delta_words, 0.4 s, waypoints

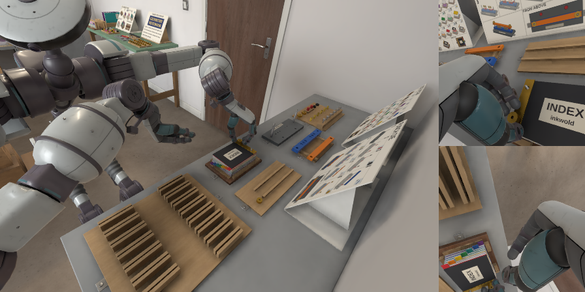R -86 441 606, 92 33 19, -38 83 41, 4, tips 21 41 153, 24 76 154, 9 54 93. L 116 509 703, -1 100 -2, -100 -1 5, 22, tips 22 -37 153, 34 -79 154, 9 -79 154. Base. Camera 584, 4 62 79, 100 -6 0

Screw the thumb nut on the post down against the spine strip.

R right 1 down 1 away 1 tipaway 0 close 1t500500500i500499500m500500500 L right 0 tipaway 1 ccw 46 close 1t500498500i500501500m500501500 B500500500
